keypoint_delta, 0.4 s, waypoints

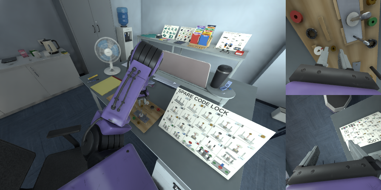R 433 166 9, 0 100 0, -56 0 83, 94. L -7 580 548, 0 100 0, -96 0 -27, 33. Base. Head 56 42. Camera 627, 0 67 74, 100 0 0

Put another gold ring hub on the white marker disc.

R500500500 L500524500500500500500500500 B500500499 E498500
